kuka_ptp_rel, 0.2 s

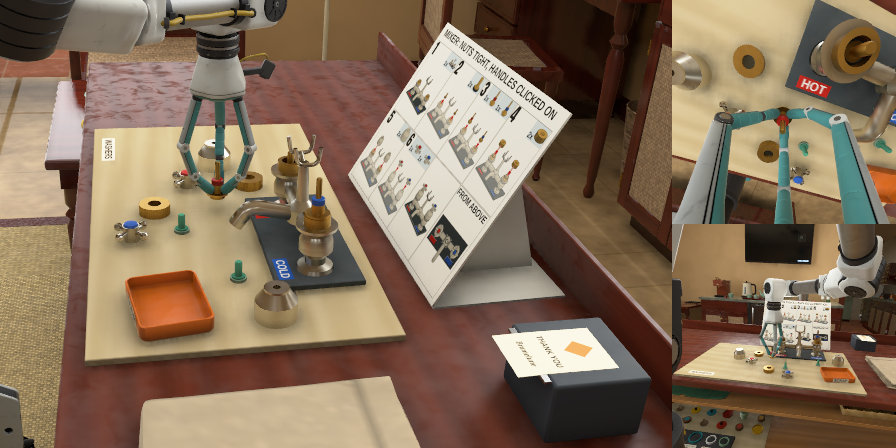R joints 55 35 -67 76 -119 85 -38, 564 -160 51, 0 0 -100, -26 -97 0, 13, tips 0 -14 199, 10 6 199, -12 7 199. Torso joints 435. Base. Camera 298 -1375 626, 31 83 -45, 94 -33 6

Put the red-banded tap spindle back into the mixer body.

PTP_REL {A1 0.23, A2 0.21, A3 0.06, A4 0.47, A5 0.19, A6 0.38, A7 0.20}
GRIP(0.0)
SET_thumb({thumb_x 0.0, thumb_y 2.0, thumb_z -0.3})
SET_index({index_x -2.5, index_y -0.8, index_z -0.4})
SET_middle({middle_x 1.6, middle_y -0.6, middle_z -1.0})
